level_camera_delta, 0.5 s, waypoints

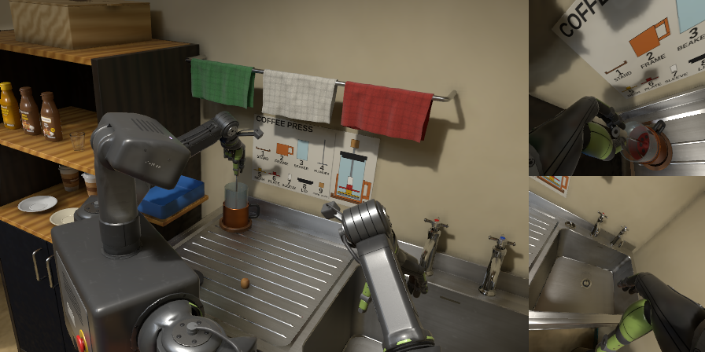R 254 545 703, 0 100 0, 82 0 57, 96, tips 15 -12 123, 21 106 124, 4 106 125, -13 107 122, -28 104 102. L -67 614 1453, 0 100 0, -18 0 -98, 10, tips 15 -33 124, 24 -57 126, 7 -59 125, -10 -43 56, -22 -42 51. Base. Camera 832, 2 40 92, 100 -4 0

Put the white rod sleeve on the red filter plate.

R500500500500500500500 L499512500500500500490t503488497i498508497m499504499r500500500l500500500 B500500500
